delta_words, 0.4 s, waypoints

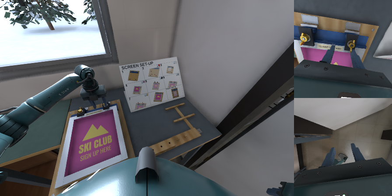R 489 516 8, 19 97 16, 64 1 -77, 50. L -274 425 395, 1 100 0, 96 -1 29, 50. Base. Head 0 43. Camera 508, 0 68 73, 100 0 0

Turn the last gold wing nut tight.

R right 0 L left 28 away 8 ccw 2 close 1 B500500500
